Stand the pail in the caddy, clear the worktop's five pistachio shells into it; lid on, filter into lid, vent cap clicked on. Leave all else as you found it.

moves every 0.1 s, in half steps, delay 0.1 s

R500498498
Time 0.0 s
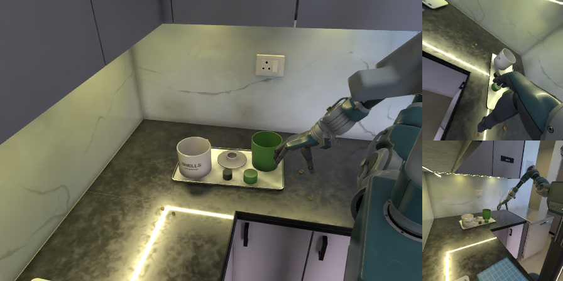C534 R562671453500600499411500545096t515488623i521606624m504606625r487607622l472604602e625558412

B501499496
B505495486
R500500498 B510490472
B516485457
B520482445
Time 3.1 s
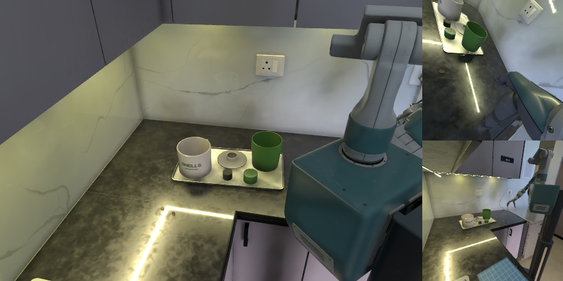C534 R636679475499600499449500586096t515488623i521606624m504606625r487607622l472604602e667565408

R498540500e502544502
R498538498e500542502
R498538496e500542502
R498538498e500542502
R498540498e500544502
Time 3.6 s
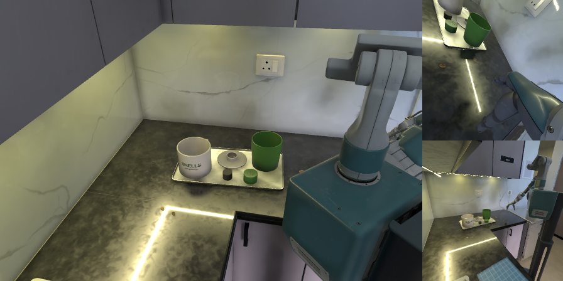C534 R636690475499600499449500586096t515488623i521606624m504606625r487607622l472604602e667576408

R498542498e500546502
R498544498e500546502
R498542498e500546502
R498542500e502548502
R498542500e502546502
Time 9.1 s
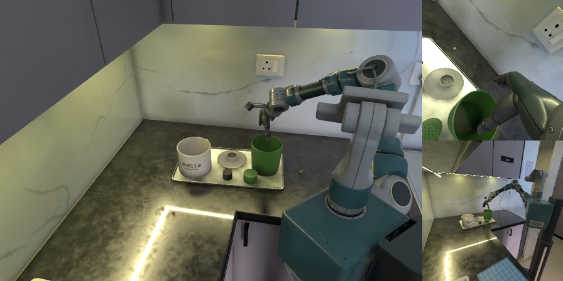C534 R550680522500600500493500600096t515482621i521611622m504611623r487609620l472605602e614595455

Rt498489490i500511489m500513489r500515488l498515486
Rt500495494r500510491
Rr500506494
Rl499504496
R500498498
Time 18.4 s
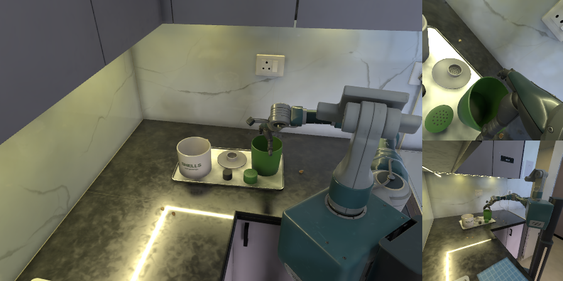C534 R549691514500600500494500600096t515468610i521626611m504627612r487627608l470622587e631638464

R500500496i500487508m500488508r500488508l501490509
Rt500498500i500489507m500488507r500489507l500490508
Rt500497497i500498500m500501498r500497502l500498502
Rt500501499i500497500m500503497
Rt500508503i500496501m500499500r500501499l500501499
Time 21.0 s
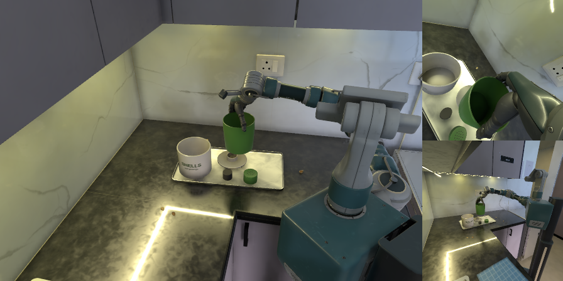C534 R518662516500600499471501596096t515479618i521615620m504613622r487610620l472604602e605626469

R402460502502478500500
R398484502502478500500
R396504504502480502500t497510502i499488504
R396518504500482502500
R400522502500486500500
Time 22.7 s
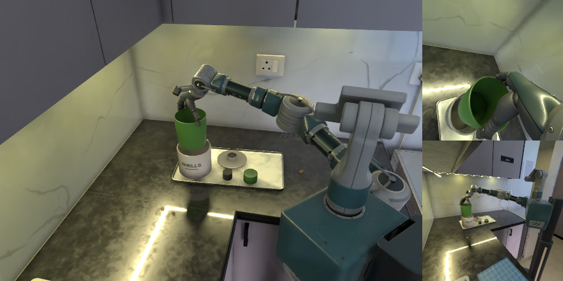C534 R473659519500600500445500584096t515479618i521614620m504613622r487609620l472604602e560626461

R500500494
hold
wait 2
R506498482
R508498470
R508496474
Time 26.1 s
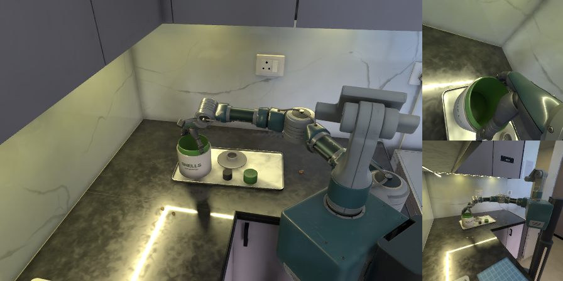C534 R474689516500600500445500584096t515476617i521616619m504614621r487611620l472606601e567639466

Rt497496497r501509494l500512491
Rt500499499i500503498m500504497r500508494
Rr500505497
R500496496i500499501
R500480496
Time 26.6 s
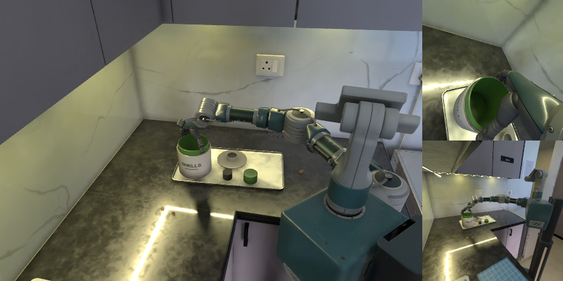C534 R474689516500600500445500584096t515472614i521621615m504621616r487621613l472616594e567639465

R500460496
R500452498
R500456498
R498474496
hold
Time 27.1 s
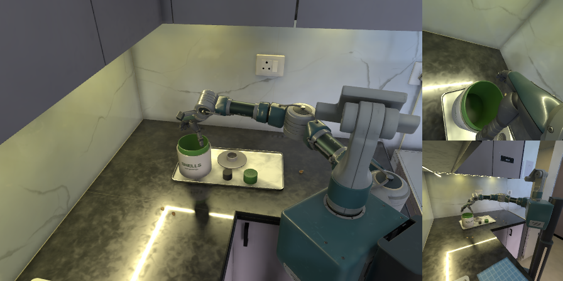C534 R474680516500600500445500584096t515473614i521621615m504621616r487622613l472616593e567635465

hold
hold
Rt500501500i500499500m500499500
R500498496t500503503i498496503m500483503r500492503l499501500
Rt501508505i496491506m500446494r500459504l501480511
Rt500511507i495487507m502432473r502426479l504444509
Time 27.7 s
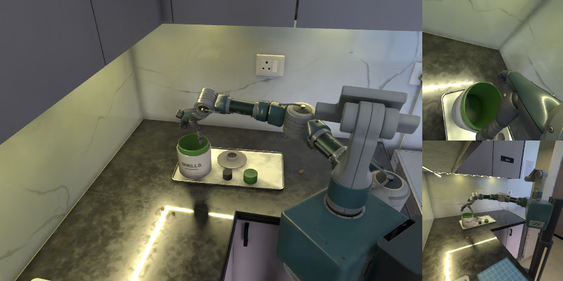C534 R474679516500600500445500584096t515475616i520619617m504610618r487617615l472616594e566635465

Rt500512506i496489506m502446460r502432455l507427482
Rt500508504r504462456l506446456
Rm501493485r502491473l504477460
Rm500498493r500499490l501498480
Rt500501500m501499495r500500495
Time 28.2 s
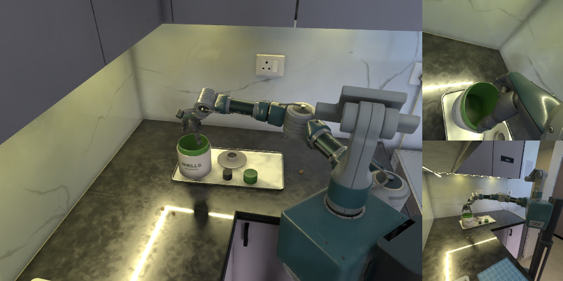C534 R474679516500600500445500584073t516487623i516606623m506545579r490540570l478538563e566635465

Rm500499496r500500498l501500498
Rr500500499l501500498
Rr500500499
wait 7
R504500496500502500500t500502501i500497501
R524506486500512498500t500512502i500488502
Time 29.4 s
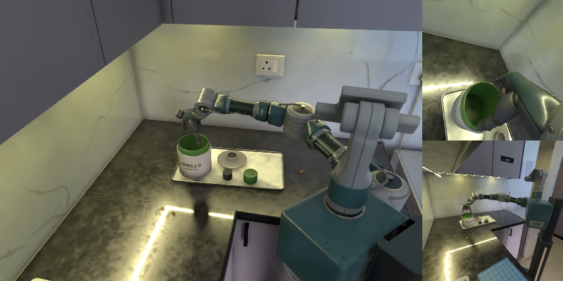C534 R474679516500600500445500584072t515488623i515606624m506544574r490540566l479539560e566635465

R548512474502522498500t500515501i500483499
R564516468504532498500t500513499i500485496
R568518466502536498500t500509494i500489489
R564520466502538496500t499510487i500489484
R560520466502540496500t500511484i500489487
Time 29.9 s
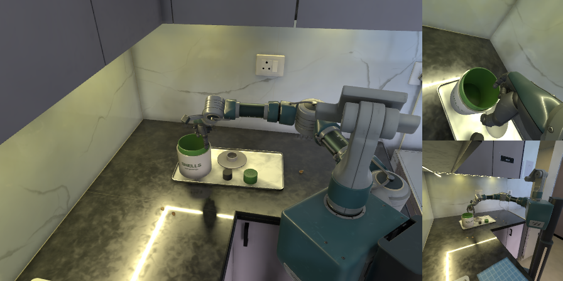C534 R484682511501600501461499592047t516504624i516587622m506544574r490540566l479539560e577634468

R556518468502540496500t501510487i501490493
R554516470502540496500t501511494i501491499
R552516472502538494500t501510498i501495500
R550516474502538494500t500504499i500497500
R550516474502540496500i500499500
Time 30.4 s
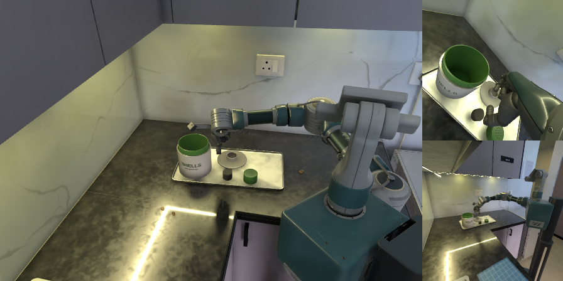C534 R500687503503600503496497600022t516520607i517570608m506544574r490540566l479539560e584633470

R548514474502540496500t500499500
R548514474502538496500t500502500
R546514474502538496500t500501500i500498499e500500500
R546514474502540496500t501504499i501495498m500500498r500500498l500500498e498486498
R544512474502540496500t500501500i500499500m501500500r500501500l500501500e494474496
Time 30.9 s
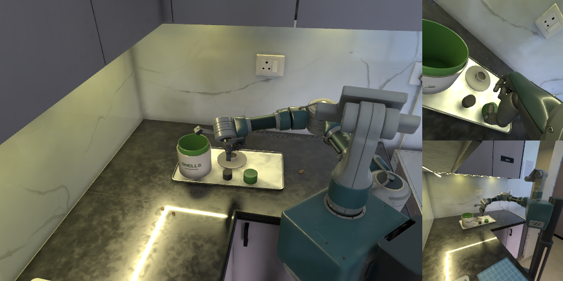C534 R513691497507600503530495595017t516524606i517569608m506544574r490540566l479539560e585634470

R544512476502538496500i500501501m500500501r500500501l500500501e496472496
R544514476502538496500r500500501l500500501e492468494
R544514476502538496500e494468494
R544512476502540496500e496470494
R544512476502540496500t501500500e494466492
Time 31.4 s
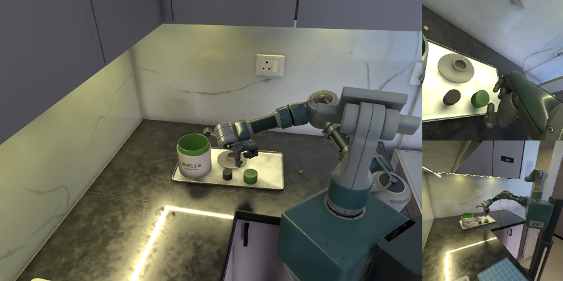C534 R526695492511599502561492578015t517525606i517568608m506543574r490540566l479539560e585627469

R544512478502538496500e494470492
R544512478502538496500e504490498
R546512476502540496500e506496500
R546514476502540496500e506490498
R546512476504538498500e510494500
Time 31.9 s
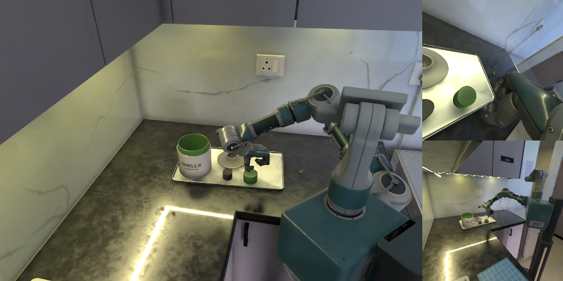C534 R539699485515599499587488549015t517525606i517568608m506543574r490540566l478539560e585621468

R546514476504538498500
R548514476502540496500
R548514476502540496500
R550514474502538496500
R552516472502538496500
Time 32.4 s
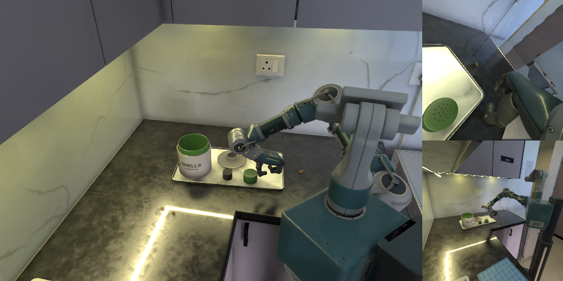C534 R552703480516599497598484515015t517525606i517568608m506543574r490540566l478539560e590622468

R552516474502538496500
R554516474502538498500
R556516472502540498500
R560518470502540496500
R562520468502538496500
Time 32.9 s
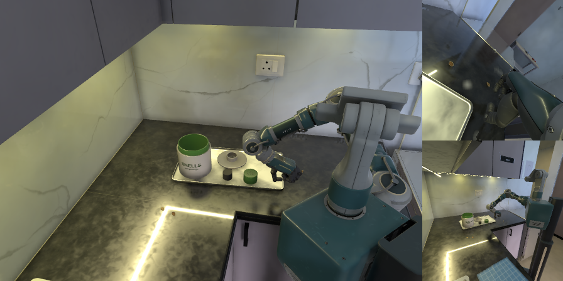C534 R566707473517598493596482479015t517525606i517568608m506543574r490540566l478539560e602625469

R566524466504538496500
R568530466504536498500
R558536472502526498500
R540538480500512498500
R518526488
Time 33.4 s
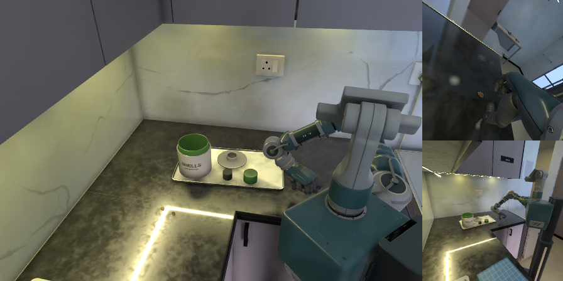C534 R583715465517598490584481450015t517525606i517568608m506543574r490540566l478539560e619630467

R504508494500500500500
hold
Rt500502500i500498500
Ri500497499m500500499
Ri500499500m501500500
Rt500502499i500497499m500500499
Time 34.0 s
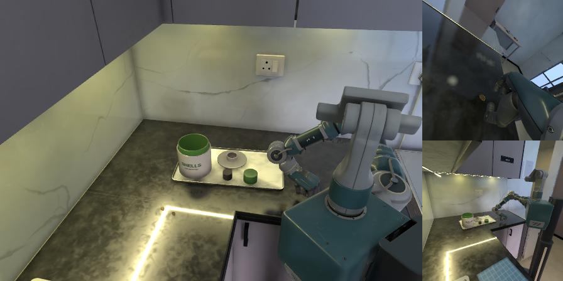C534 R585718464517598490584480449013t517527606i517566608m506543574r490540566l478539560e620632467

Rt500501500i500501500m500500501
Ri500501500
Ri500501500
Rt500499500
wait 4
R498500500
hold
hold
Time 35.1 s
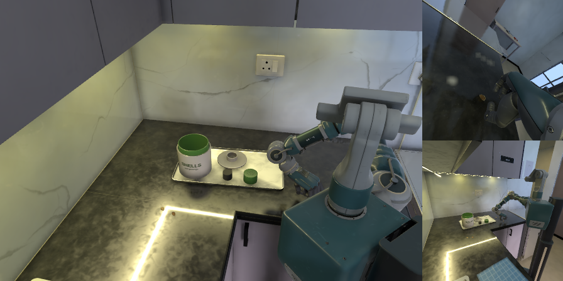C534 R585718464517598490584480449013t517527606i517567607m506543575r490540566l478539560e620632467

hold
R504506502500506500500
R510514506500510500500
R512518508500512500500
R510520506500512502500
R506520502502510502500
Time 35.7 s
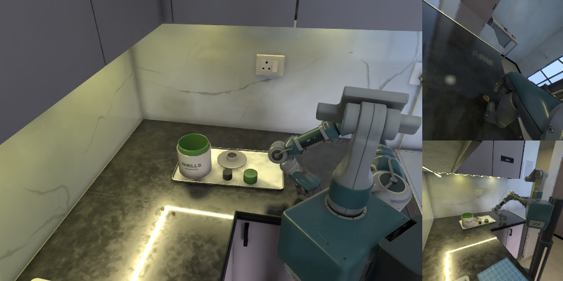C534 R587721466516598489581480444013t517527606i517567607m506543575r490540566l478539560e621634467

R502520498
hold
R498504498
hold
R500502498498500498500t500499501
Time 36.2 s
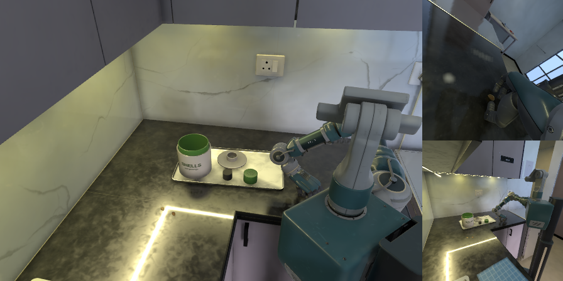C534 R588724466514598489578482440012t518528606i517567607m506543575r490540566l478539560e622635467

hold
hold
R500504494t500498501
R502506490t500501501i500498500
Rt500504501i500495501
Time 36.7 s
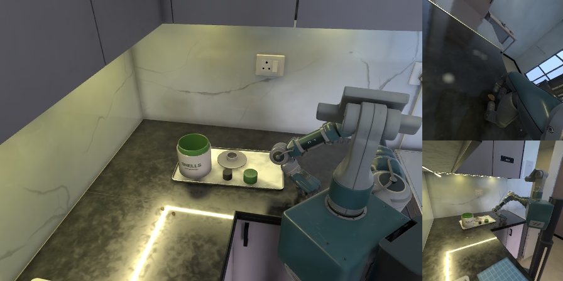C534 R588724466515598489578481440012t517528606i517567607m506543575r490540566l478539560e622635467

hold
Ri501495500
Ri501494499
Rt500503500i501494499
Ri501495500
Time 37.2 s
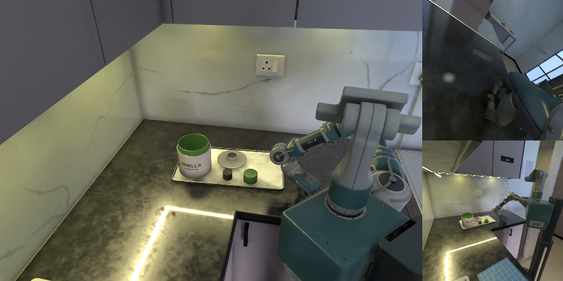C534 R587724466514598489578482440006t518531606i518560608m506543575r490540566l478539560e622635467

Rt500503500i501495500
Rt500504500i500495500
Rt500501500i500499499m500500499
Rt500504499i500496498m500500497r500500498l500500498
Rr500500497l501500497
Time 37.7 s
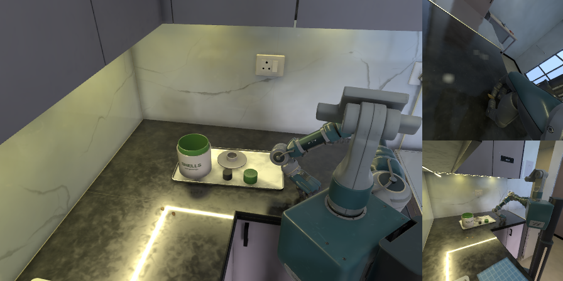C534 R588724466515598489578481440000t518534606i519554608m506543575r490540566l478539560e622636467

Rm500500497r500500497
Rt500503499i500497499m500500497r500500497l501501497
Rm500500497r500500497
Rt501503500m500500497r500500497l500500498
Ri501497499m500500497r500500497l500500498
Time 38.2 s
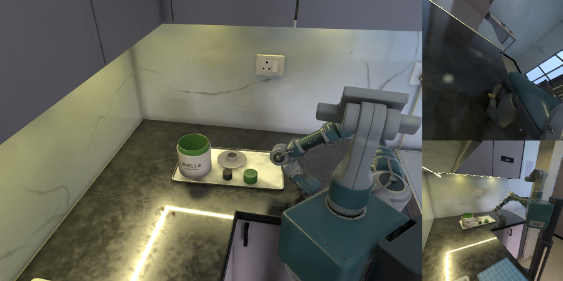C534 R588725465515598488578481440000t517536605i519552607m506543570r490540562l479540555e622636467

R498498496500498498500m500500497r500501498l500500498
R490484500500494498500m500500497r500501498l500501498
R478466506500488500500t500504499i500496498m500501498
R454452516498480502500
R436446524498470502500m500501499r500501499
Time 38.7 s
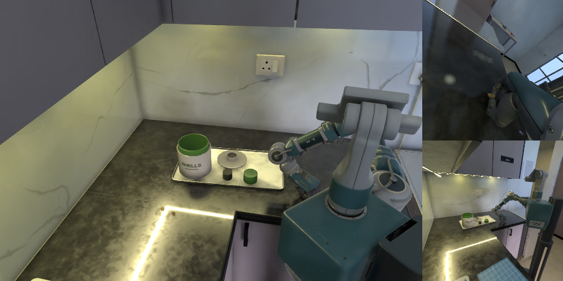C534 R586721466516598489581481444000t518537606i520552608m506544565r490541558l478541553e620634468

R426448528498464502500
R428452528498462504500
R432458526498462504500
R436460524500462504500
R440460524500462504500e448474498
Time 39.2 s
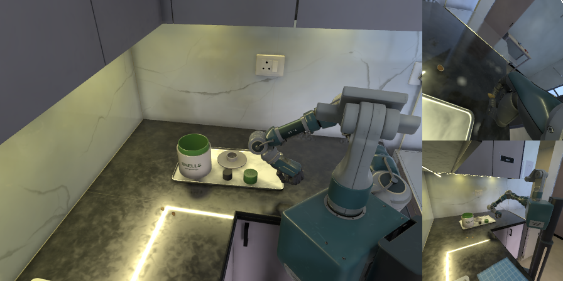C534 R568709474516598491594482472000t517537606i519552608m506545564r490542558l478541552e605628470

R442462522498462504500e452474496
R442464520498462504500
R444466520498462504500
R444466520498462504500e456464488
R446466520500462504500e456456484
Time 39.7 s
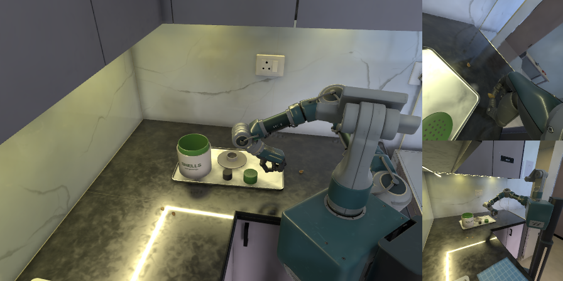C534 R553699481515599495599485506000t517537606i519552608m506545564r490542558l478541552e593622469

R446464520500462504500
R448468520498462504500
R446470520498462504500
R446472520500462504500
R444474520500462504500
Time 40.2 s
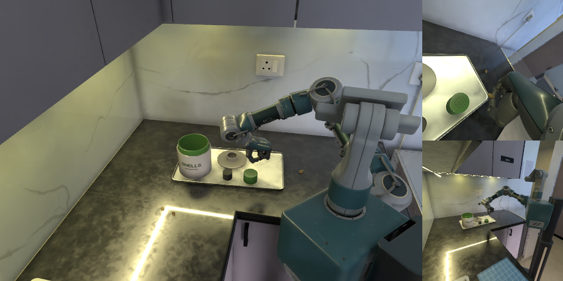C534 R538691487513599498591489540000t517537606i519552608m506545564r490542558l478541552e584614465

R444476520498462504500
R444478522498462504500
R442480522500462504500
R440484522500462504500
R440486522498462504500
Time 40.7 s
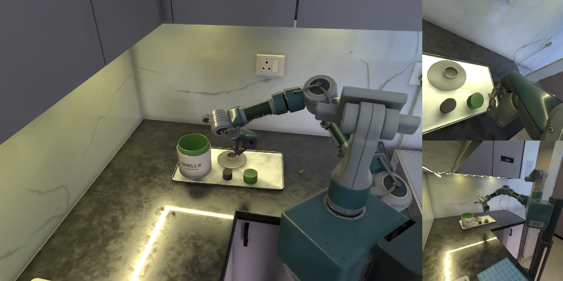C534 R523685493510599500572493569000t517537606i519552608m506545564r490542558l478541552e578612463

R440488524498462506500
R438490526500462506500
R436492526500462504500
R432496524498462504500
R430498526498462504500
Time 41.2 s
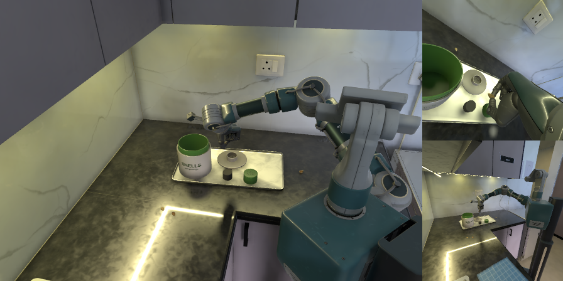C534 R509682500507600501548496588000t517537606i519552608m506545564r490542558l478541552e572613462

R428500528500462504500
R424500532500462506500t501503499i501495496r499501500
R418504532498462506500
R416518534498462506500
R418538532500464504500
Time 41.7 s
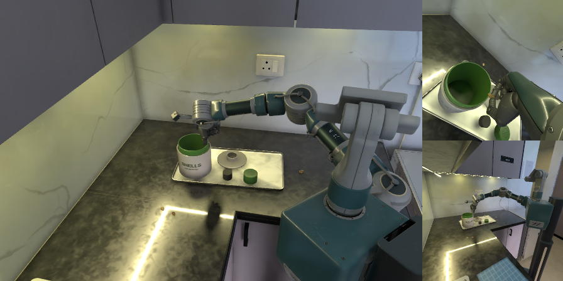C534 R487682509503600500511499599000t517537606i519551608m506545564r490542558l478541552e563619460

R438566524500476504500
R462584514
R484582506
R496562500t501502499i501497498
R502532496502500500500t500501500i500499500
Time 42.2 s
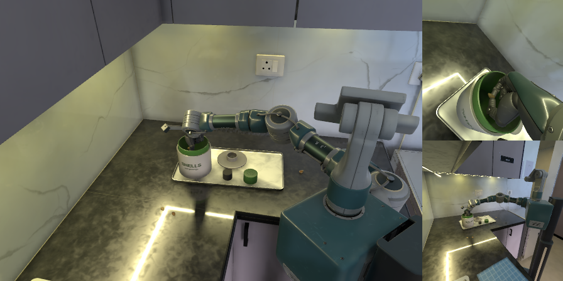C534 R473697515501600499493501600000t518537606i519551607m506545564r490542558l478541552e551634457

R502510496t500499500i500501500
Rt500499500
Rt500498500i500502500
Rt500497501i500503500
Rt500495501i499506500m500500502r500499501l500500501
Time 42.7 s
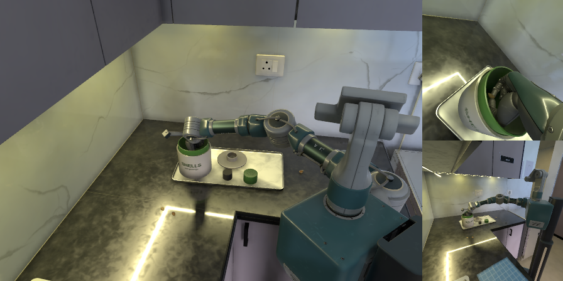C534 R473703516501600500493500600000t518535606i519553608m506545564r490542558l478541552e550637457

Rt500497500i499507500m500499505r500500502l500499504
Rt500500499i499505500m500499507r501497504l500499503
Rt500502500m500499506r501497504l500500503
Rm500500505r500498504l500500503
Rm500500502r500500502l501500502
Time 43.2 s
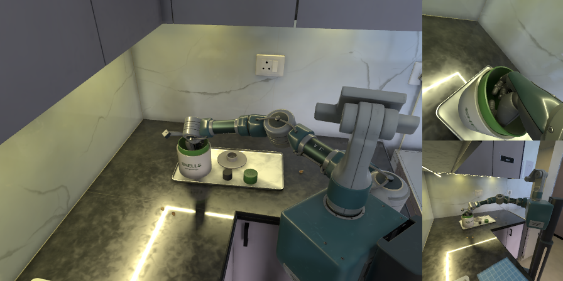C534 R473703516501600500493500600005t517532606i518561608m506543571r490540562l478540556e550637457

Rm500500502r500501503l501499503
hold
hold
hold
hold
